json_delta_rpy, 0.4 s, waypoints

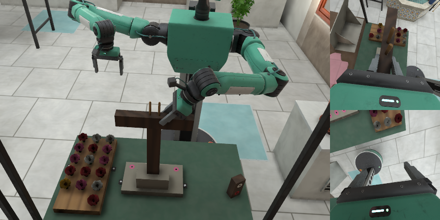R 363 -413 1162, 0 0 -100, 0 -100 0, 110. L 702 -109 1211, 6 -62 -78, -100 -9 0, 34. Base. Camera 1400 -43 1845, -76 -7 -65, -12 99 4

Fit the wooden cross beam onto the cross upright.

{"right": {"position": {"x": 0.5, "y": 0.0, "z": 0.0}, "rotation": {"roll": -0.1, "pitch": 0.0, "yaw": 0.0}}, "left": {"position": {"x": 0.1, "y": -0.4, "z": -1.9}, "rotation": {"roll": 0.0, "pitch": 0.1, "yaw": 0.0}, "grip": 0.53}}
